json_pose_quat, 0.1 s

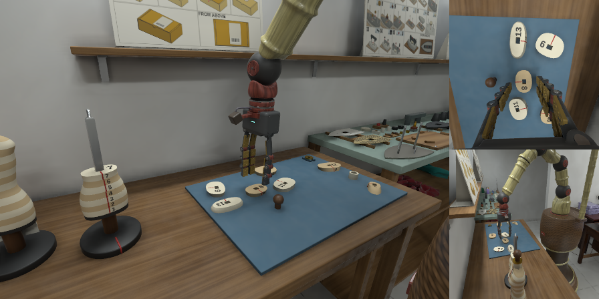R 572 56 71, 0 1 -100, 100 -1 0, 60. Camera 148 473 355, 76 -55 -34, -58 -81 1
{"arm": {"position": [0.572, 0.056, 0.071], "rotation": [0.003, -0.711, -0.704, -0.004], "gripper": 0.060}}

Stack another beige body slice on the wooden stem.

{"arm": {"position": [0.573, 0.055, 0.068], "rotation": [0.000, -0.710, -0.704, -0.003]}}
